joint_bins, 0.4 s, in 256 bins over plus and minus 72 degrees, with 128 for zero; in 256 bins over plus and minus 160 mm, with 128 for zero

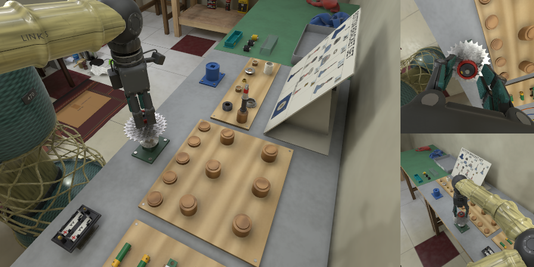R joints 130 39 63 116 -62 -79 -145, 620 -101 138, -1 0 -100, 53 -85 0, 58. Torso joints 468. Camera 838 -535 546, -10 68 -73, 99 14 -1

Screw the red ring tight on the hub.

125 129 132 128 126 125 103 65 128
